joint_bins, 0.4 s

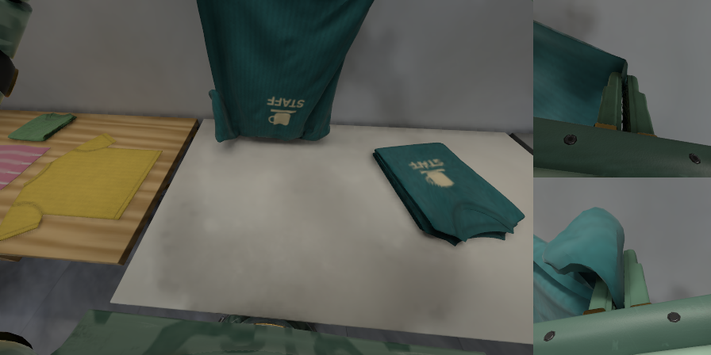R joints 108 40 -70 80 -111 31 -10, 717 -146 510, 82 58 0, 56 -78 28, 6. L joints 114 29 -60 80 77 -92 -21, 695 181 516, 92 -8 -39, 39 0 92, 4. Torso joints 279. Base. Camera 166 6 488, 62 5 -78, 8 -100 0

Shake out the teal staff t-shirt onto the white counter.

119 152 128 163 153 131 90 12 125 144 125 166 154 100 160 1 128 128 128 128
